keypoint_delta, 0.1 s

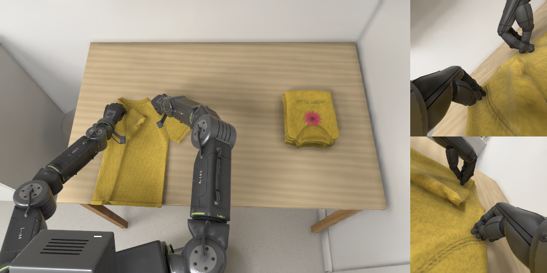R -218 1141 617, -5 100 5, -70 -7 71, 0, tips 11 51 98, 17 35 103, 4 34 102, -10 38 102, -23 40 92. L -361 1135 616, 11 88 46, -20 47 -86, 0, tips 12 -45 100, 17 -39 104, 4 -39 105, -10 -38 102, -23 -39 92. Base. Camera 1952, -3 91 41, 100 4 0

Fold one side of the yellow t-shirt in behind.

R500503500501500500501500500t505515490i499487492m500497499r500500500l500500500 L495500501t504480487i500515492m500510494r500500500l500499501 B500500500
